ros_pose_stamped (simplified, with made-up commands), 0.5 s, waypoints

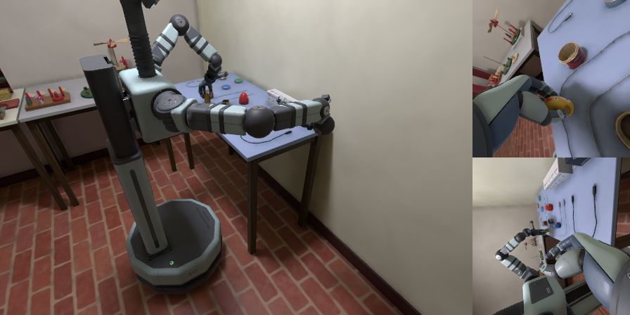R 459 -281 1010, -42 76 50, 32 64 -70, 6, tips 13 26 104, 13 52 106, 6 37 62, -8 34 55. L 424 330 823, -1 -6 -100, 32 -95 5, 27, tips 13 -18 104, 18 -57 106, 3 -58 105, -10 -51 102. Base. Camera -139 -994 1416, 39 71 -59, 86 -51 -3
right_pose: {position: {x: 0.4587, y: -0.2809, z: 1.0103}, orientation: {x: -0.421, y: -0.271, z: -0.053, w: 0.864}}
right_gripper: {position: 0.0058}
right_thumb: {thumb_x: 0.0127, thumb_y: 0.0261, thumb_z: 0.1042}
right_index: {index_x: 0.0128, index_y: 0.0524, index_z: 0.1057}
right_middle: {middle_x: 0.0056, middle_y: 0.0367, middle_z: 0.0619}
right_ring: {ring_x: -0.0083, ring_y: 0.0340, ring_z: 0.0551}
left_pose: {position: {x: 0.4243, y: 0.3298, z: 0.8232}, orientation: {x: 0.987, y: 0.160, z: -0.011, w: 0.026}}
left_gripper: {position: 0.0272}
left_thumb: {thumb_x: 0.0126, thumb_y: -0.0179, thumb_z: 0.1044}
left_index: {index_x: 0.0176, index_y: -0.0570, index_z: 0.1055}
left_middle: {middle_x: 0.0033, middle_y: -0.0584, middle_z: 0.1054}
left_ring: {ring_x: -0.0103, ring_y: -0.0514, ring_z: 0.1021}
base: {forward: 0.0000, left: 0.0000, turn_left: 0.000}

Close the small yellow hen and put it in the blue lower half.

right_pose: {position: {x: 0.4585, y: -0.2807, z: 1.0103}, orientation: {x: -0.421, y: -0.271, z: -0.053, w: 0.864}}
right_gripper: {position: 0.0059}
right_thumb: {thumb_x: 0.0128, thumb_y: 0.0259, thumb_z: 0.1042}
right_index: {index_x: 0.0125, index_y: 0.0523, index_z: 0.1056}
right_middle: {middle_x: 0.0056, middle_y: 0.0368, middle_z: 0.0611}
right_ring: {ring_x: -0.0083, ring_y: 0.0340, ring_z: 0.0552}
left_pose: {position: {x: 0.4565, y: 0.3013, z: 0.8590}, orientation: {x: 1.000, y: -0.015, z: -0.007, w: 0.015}}
left_gripper: {position: 0.0117}
left_thumb: {thumb_x: 0.0136, thumb_y: -0.0310, thumb_z: 0.1014}
left_index: {index_x: 0.0174, index_y: -0.0485, index_z: 0.1034}
left_middle: {middle_x: 0.0036, middle_y: -0.0530, middle_z: 0.1039}
left_ring: {ring_x: -0.0103, ring_y: -0.0513, ring_z: 0.1022}
base: {forward: 0.0001, left: 0.0007, turn_left: 0.000}
